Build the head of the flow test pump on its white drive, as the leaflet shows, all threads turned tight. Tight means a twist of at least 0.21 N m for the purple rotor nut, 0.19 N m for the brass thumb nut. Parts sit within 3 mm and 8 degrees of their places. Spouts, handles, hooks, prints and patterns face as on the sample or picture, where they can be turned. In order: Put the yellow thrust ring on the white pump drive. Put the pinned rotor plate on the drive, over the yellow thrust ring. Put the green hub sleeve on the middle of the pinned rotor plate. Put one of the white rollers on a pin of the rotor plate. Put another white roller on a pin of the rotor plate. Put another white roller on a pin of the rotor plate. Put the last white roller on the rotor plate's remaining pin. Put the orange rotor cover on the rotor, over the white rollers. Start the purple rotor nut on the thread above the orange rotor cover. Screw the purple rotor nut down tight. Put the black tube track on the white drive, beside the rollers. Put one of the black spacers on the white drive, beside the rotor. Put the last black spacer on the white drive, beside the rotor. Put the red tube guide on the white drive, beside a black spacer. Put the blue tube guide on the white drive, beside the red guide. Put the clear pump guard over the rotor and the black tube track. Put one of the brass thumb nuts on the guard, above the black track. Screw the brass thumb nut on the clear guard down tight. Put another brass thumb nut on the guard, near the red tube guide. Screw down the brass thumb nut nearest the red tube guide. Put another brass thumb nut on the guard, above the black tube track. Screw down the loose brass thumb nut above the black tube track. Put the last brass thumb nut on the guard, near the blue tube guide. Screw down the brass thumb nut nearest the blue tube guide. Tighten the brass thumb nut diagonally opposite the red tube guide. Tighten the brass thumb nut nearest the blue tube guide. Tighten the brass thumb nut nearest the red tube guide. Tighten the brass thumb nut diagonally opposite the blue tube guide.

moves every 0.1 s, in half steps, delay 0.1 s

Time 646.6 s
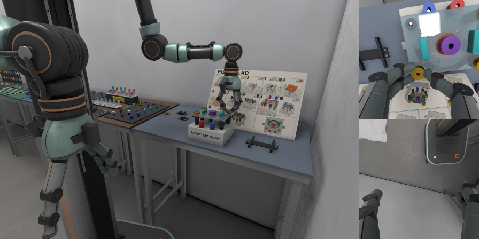C521 R458555314500600500523500597126t500425646i512574647m488574647e382475320 L553559443500600500441500581013t500516644i512486646m488485646e476494460

L500498500499610498500t500492497i500506498m500506498
L500498500499612498500t500500499i500500499m500499500
L500496500500554500500t500501500i500498500m500498500
L498498501500464500500t500502500i500498500m500497500
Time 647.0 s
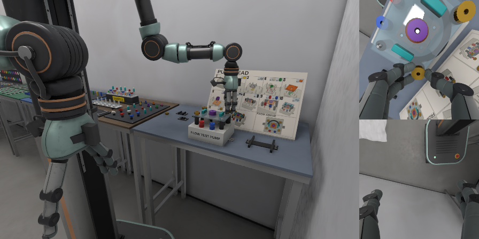C521 R458555314500600500523500597126t500425646i512574647m488574647e382475320 L554559443500600500515500599016t500518644i512484646m488484646e476494460

L496498500500408500500t500502500i500498500
L496498500500390500500t500502500m500498500
L497498499500388500500
L497500499500386500500
